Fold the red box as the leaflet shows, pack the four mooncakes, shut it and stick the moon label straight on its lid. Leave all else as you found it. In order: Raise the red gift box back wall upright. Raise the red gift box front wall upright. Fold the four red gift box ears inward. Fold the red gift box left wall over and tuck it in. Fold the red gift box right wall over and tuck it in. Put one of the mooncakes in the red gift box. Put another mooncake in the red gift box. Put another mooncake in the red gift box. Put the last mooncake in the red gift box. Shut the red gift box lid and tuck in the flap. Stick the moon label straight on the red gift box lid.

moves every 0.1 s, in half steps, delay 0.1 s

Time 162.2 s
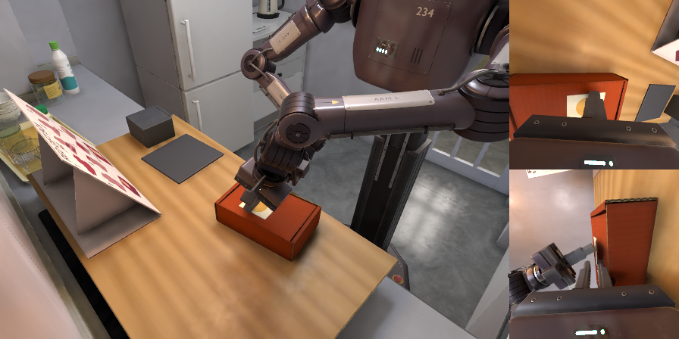C540 R508635387445516418509599513013e502600498 L495639376469593521423463552000e590560356

R506494508
R511496514e507506513
R516498521e514512523
R516498527e517512531
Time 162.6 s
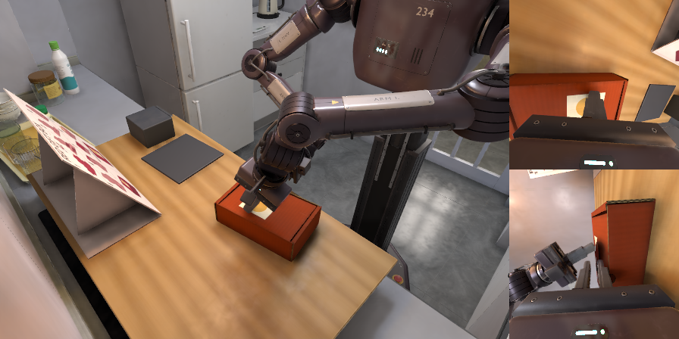C540 R509634389445516418509599513013e503600500 L495639376469593521423463552000e590560357

R493498527507500496500e501492541
R467494524513500490500
R451492521517500489500
R448494518518500487500
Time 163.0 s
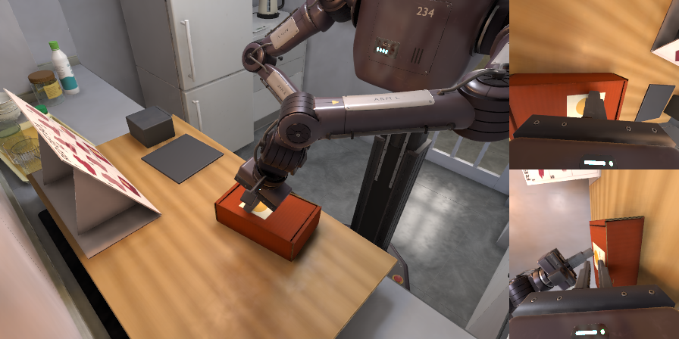C540 R505634395446524420514597520013e503598508 L495639376469593521423463552000e590560357

R463504514514500492500
R482512510507500496500 L504502501
R496516504 L510502507
R500514500 L516502516
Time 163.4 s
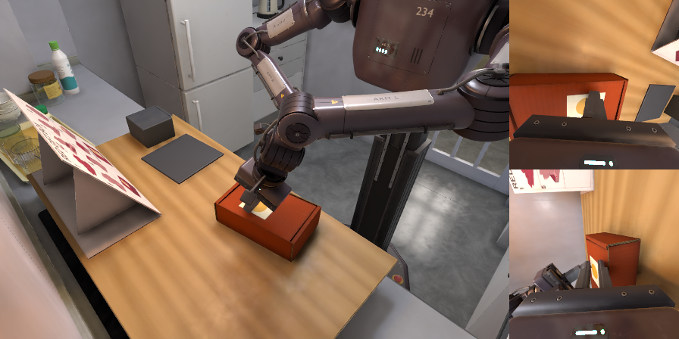C540 R498636398447534422519594528013e498589515 L495638376469593521423463552000e590560356

R504510499 L523504528
L528504540
L530504541
L530504538
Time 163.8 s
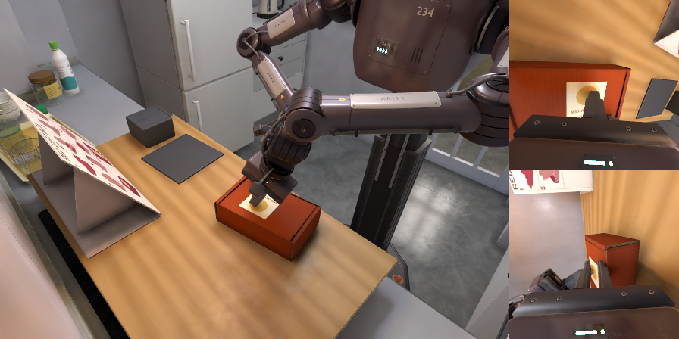C540 R498636398447533422519594527012e499590515 L499639382469593520423463552000e592561354

L528502537
L524502533
L513502518
hold
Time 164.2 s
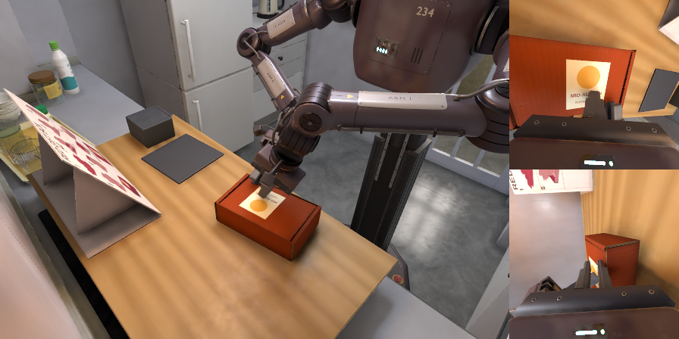C540 R498636398447533422519594527012e499590515 L504639389469593520423463552000e595562353

hold
R503486500503500500528 L507472496501500499540
R501464501 L513444490500500500540
R494444506501500499500 L528428477501500501540
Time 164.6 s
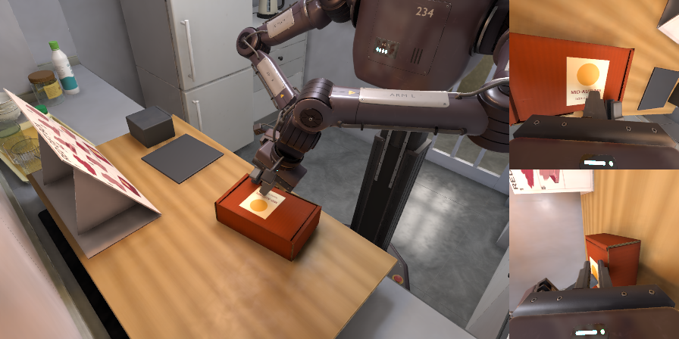C540 R497633398447534422519594528013e498588516 L505633388469593521423463552000e597560351

R484442516 L550428467501500501540
R459458533504500499500 L574440452500500500540
R436476547506500497500 L593456441500500500540e585474458
R426486551504498496500 L599464435500500500528
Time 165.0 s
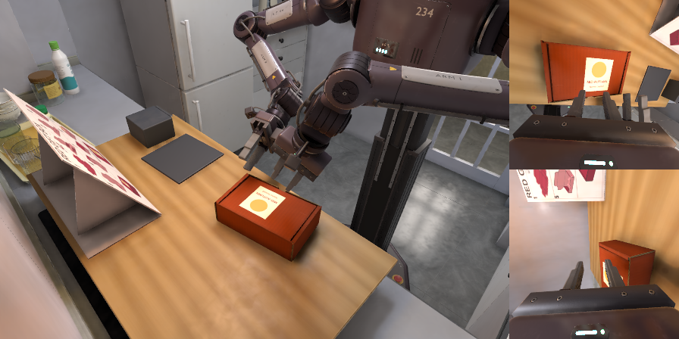C540 R488624404448537423521593531040e496575527 L520621378469593521423462552047e612554343

R429488548504498496500 L596464435
R442490541 L583468445
R456492533504500499500e507478513 L566476456e566468490
R477496520e503478508 L538488476
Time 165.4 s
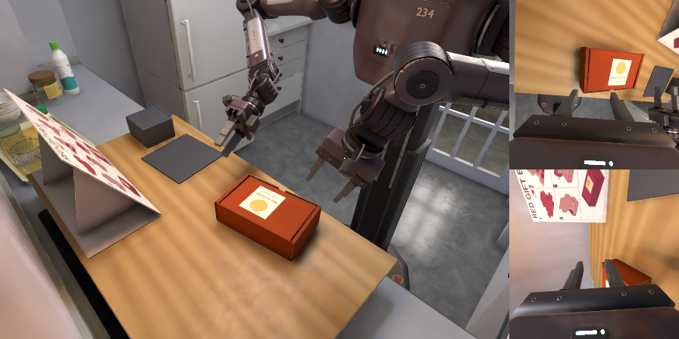C540 R474622413449540424522592534040e499563537 L538614366469593521423462552060e632549338

L513494493
hold
hold
R503500500
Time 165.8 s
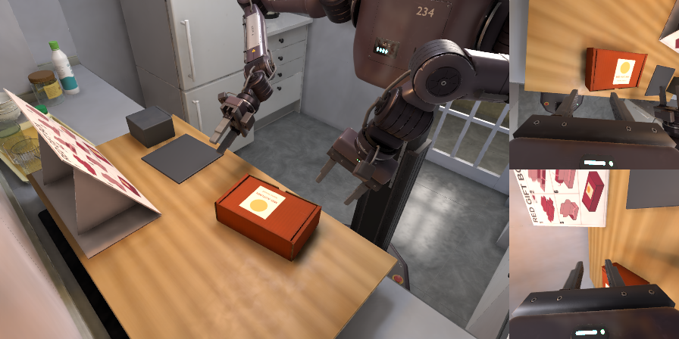C540 R473622414449541424523591534040e499561537 L539613365469593521423462552060e634547338

hold
L506498500
L506498497
L504498499
